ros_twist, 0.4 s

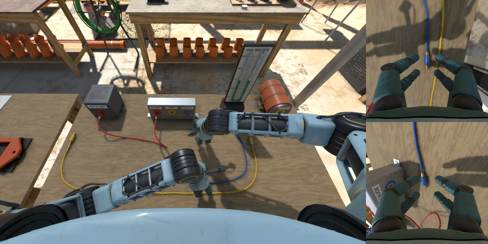R 436 -75 70, 36 14 -92, -91 -17 -38, 29, tips 19 -23 131, 19 23 131, -19 23 131, -19 -23 131. L 230 -75 72, 2 -31 -95, -99 -12 1, 30, tips 19 23 131, 19 -23 131, -19 -23 131, -19 23 131. Base. Head 0 57. Camera 122 -1 644, 54 0 -84, 0 -100 0

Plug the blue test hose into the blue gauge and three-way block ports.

right_twist: {linear: {x: 0.073, y: 0.005, z: -0.069}, angular: {x: -0.35, y: 0.64, z: 0.24}}
right_gripper: {position: 0.029}
right_thumb: {thumb_x: 0.000, thumb_y: 0.000, thumb_z: 0.000}
right_index: {index_x: 0.000, index_y: 0.000, index_z: 0.000}
right_middle: {middle_x: 0.000, middle_y: 0.000, middle_z: 0.000}
right_ring: {ring_x: 0.000, ring_y: 0.000, ring_z: 0.000}
left_twist: {linear: {x: 0.003, y: -0.050, z: -0.078}, angular: {x: 0.55, y: 0.04, z: 0.00}}
left_gripper: {position: 0.029}
left_thumb: {thumb_x: 0.000, thumb_y: 0.000, thumb_z: 0.000}
left_index: {index_x: 0.000, index_y: 0.000, index_z: 0.000}
left_middle: {middle_x: 0.000, middle_y: 0.000, middle_z: 0.000}
left_ring: {ring_x: 0.000, ring_y: 0.000, ring_z: 0.000}
cmd_vel: {linear: {x: 0.000, y: 0.000}, angular: {z: 0.000}}
head: {pan: 0.00, tilt: 0.00}
